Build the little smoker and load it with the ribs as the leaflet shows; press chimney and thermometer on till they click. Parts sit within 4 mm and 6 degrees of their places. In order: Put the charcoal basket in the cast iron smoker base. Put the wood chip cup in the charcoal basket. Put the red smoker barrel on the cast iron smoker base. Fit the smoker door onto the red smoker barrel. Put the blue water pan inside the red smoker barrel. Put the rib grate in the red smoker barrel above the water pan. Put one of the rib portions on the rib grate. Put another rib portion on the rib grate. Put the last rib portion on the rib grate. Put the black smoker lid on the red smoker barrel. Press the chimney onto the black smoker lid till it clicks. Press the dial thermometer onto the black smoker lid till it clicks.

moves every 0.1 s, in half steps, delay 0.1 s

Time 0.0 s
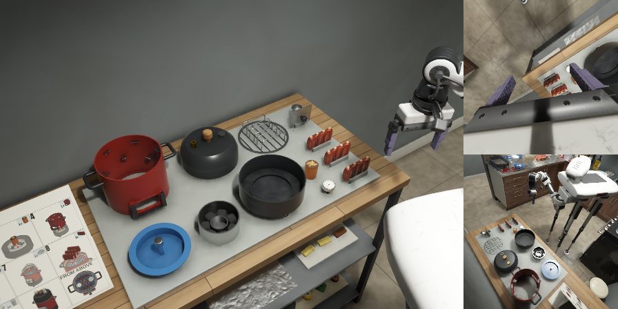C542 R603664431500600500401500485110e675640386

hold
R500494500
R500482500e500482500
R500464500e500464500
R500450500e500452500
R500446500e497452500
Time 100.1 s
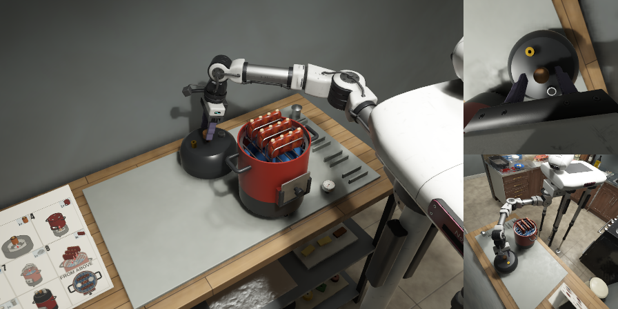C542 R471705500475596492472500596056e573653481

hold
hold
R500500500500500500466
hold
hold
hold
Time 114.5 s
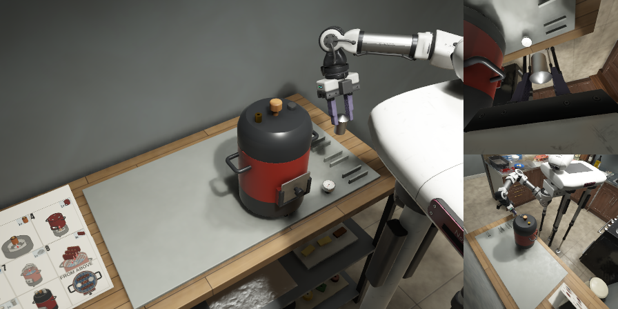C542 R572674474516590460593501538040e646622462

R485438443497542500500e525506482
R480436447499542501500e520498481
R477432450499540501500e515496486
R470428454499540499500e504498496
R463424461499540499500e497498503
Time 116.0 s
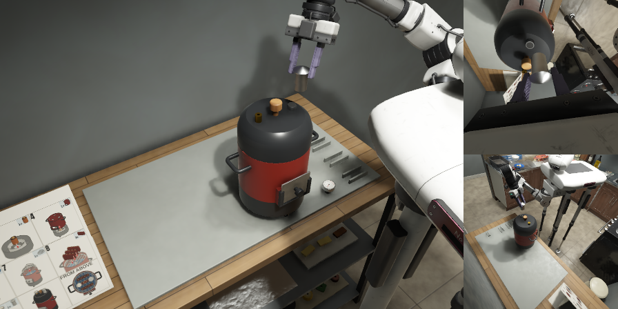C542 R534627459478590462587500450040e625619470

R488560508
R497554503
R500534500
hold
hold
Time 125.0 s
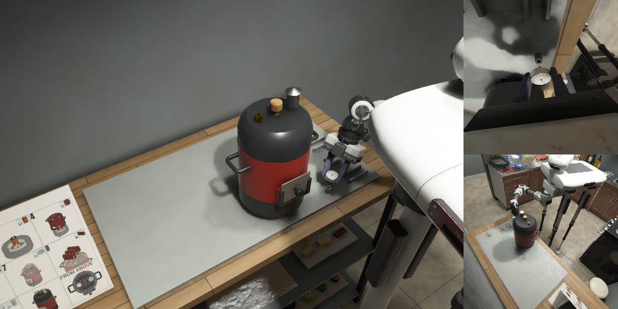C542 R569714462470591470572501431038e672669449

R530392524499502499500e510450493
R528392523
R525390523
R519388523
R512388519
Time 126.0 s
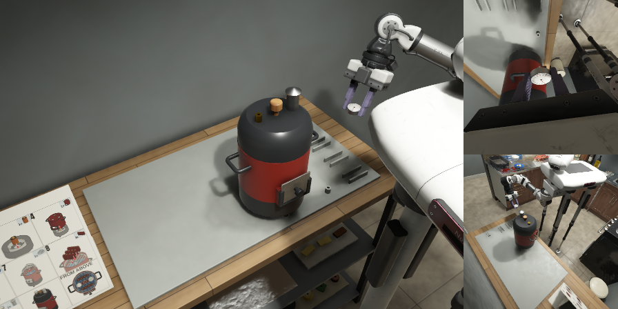C542 R576658471470591470571500430038e666639451

R452398493
R440404488
R427416481
R417428476500502500500
R406442470e425458535
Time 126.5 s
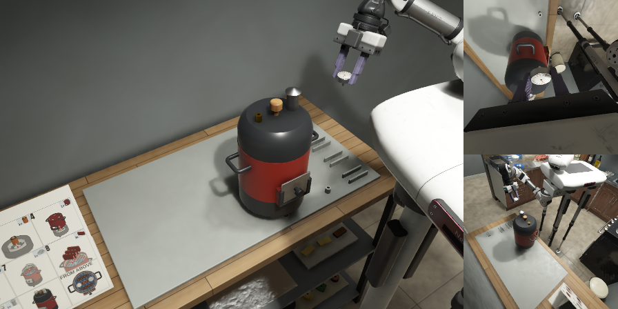C542 R562633468470590470571500429038e652621456

R401454467e415478550
R396470463e406496558
R394482460501502501500e409494547
R392494459e404500544
R394504457e410496533
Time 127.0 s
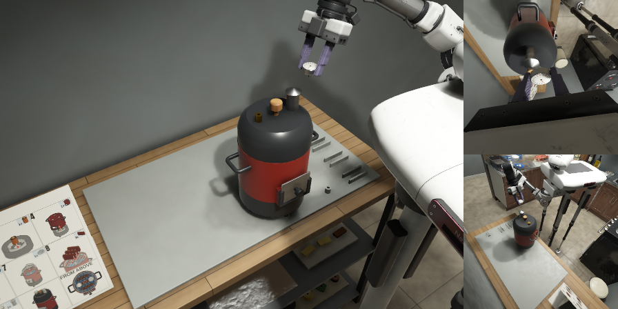C542 R536624459470591471570500428038e629617468

R395522459e410506533
R402534460e416514530
R419550466e436520525
R441560476e461520517
R469562488
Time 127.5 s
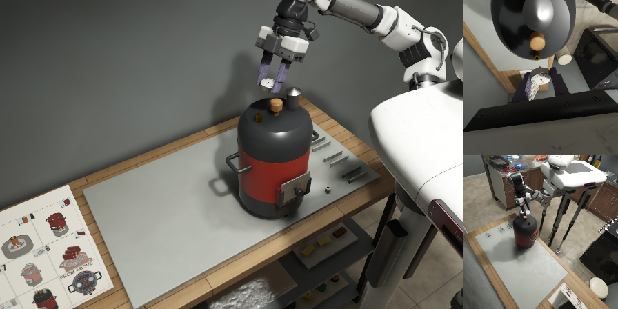C542 R514630450470591471570500428038e612619474

R490554495
R500532500
R501512501
hold
hold
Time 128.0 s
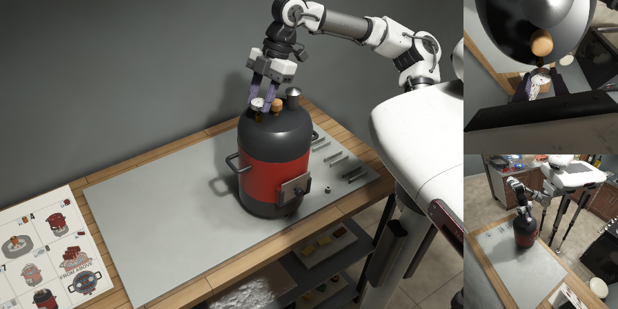C542 R510641448469591471569501428038e611623476

R503504500
R504508502
R503512500
R503514500499500499500
R500522500
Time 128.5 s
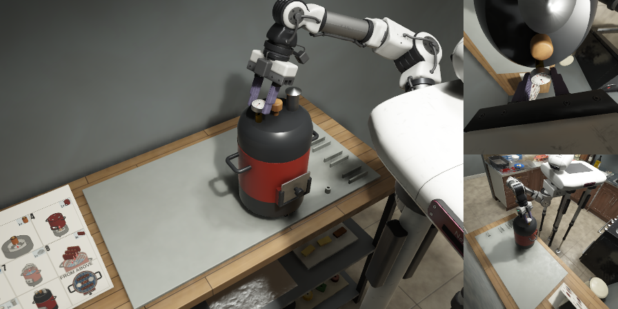C542 R510643448469590471569500428038e612624476

R500528500
R500526500
hold
hold
R501520501
R501526501
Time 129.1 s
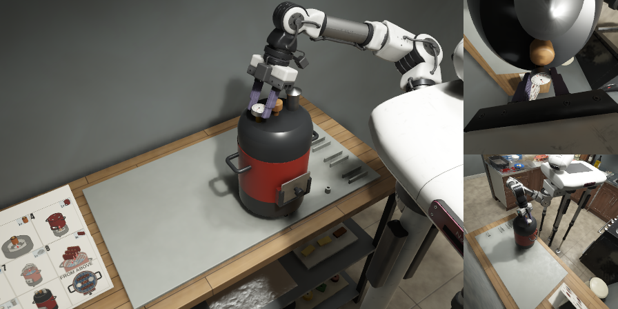C542 R510645448468590470569500428038e613626476

R501530501
R501534501502500496500
R501534501
hold
hold
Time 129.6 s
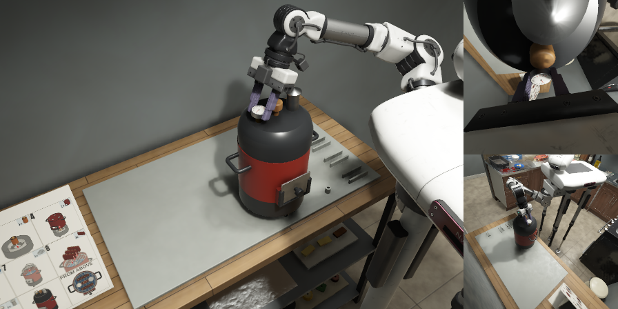C542 R510647448468590470569501428038e614626477

R501512501
R501498501
R501496501
hold
R503496500
hold
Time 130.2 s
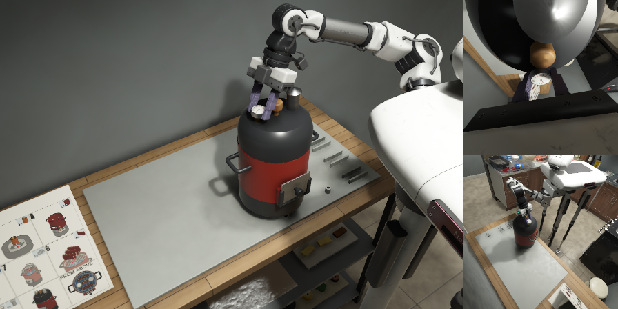C542 R510647448469590471569500428038e613625476

hold
R500500500
R499502499500500500516
hold
R500500500
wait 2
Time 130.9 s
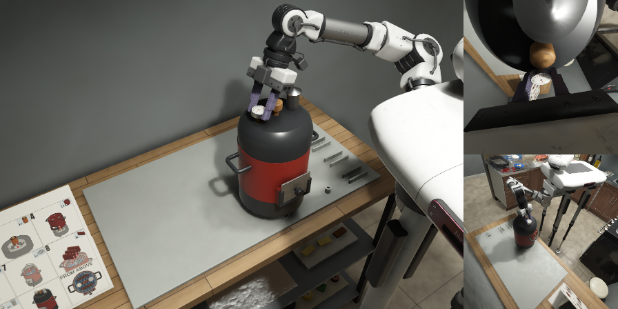C542 R510647448469590471569500428048e613625476

hold
hold
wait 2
R500470500e490492498
R504440496500500500505e487478493
R519428477e499468484
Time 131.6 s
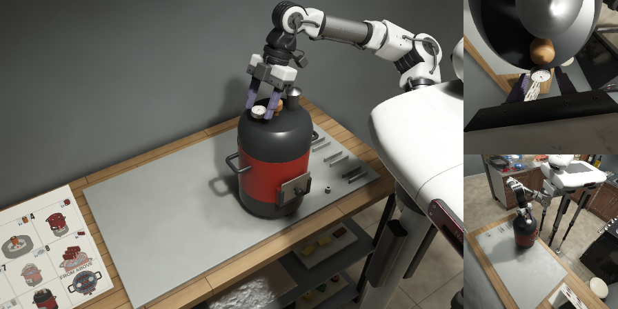C542 R510641448469590470569500428054e612623476

R538436456501500499512e518468481
R554448441
R560458435500500500512
R551470444
R539478457
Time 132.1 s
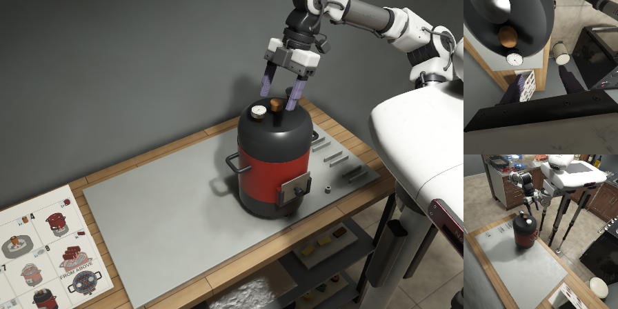C542 R523628434469591471569501428070e619617471

R521488475499500499500
R509496489
hold
hold
hold
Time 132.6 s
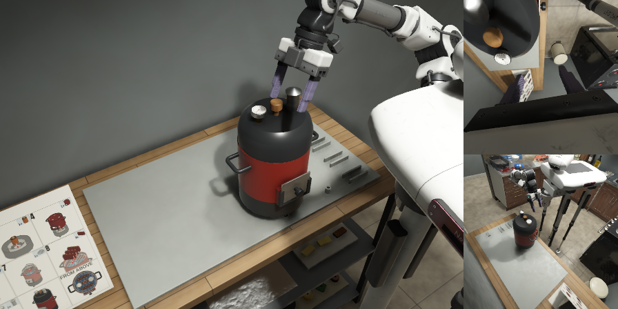C542 R525627431470591471569500428070e621616470

hold
hold
hold
hold
hold
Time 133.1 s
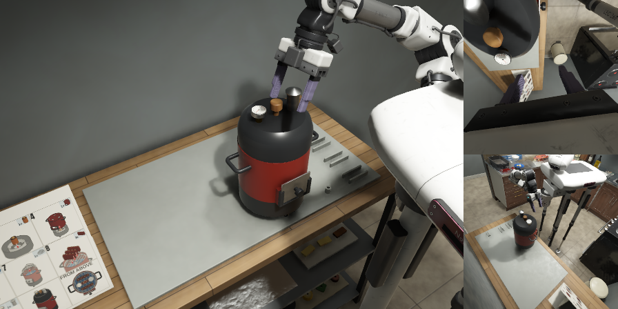C542 R525627431470591471569500428070e621616470

done
